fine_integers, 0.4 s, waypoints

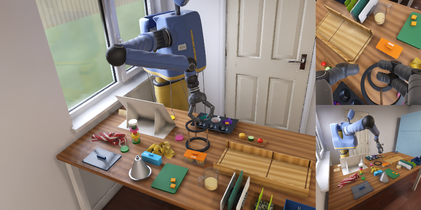R 674 -285 234, 43 -2 -90, -48 -85 -21, 39, tips 0 -32 159, 15 30 160, -15 29 160. Base. Camera 1796 -1179 1132, -78 41 -47, 51 85 -10
67361,-28518,23421,-28528,8142,-6564,3855,0,-3151,15884,1517,2966,15992,-1517,2942,16028,0,0,0

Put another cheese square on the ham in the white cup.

72444,-42805,23158,-28737,9667,-7061,3861,0,-3212,15883,1517,2979,15984,-1517,2954,16019,1,-2,1
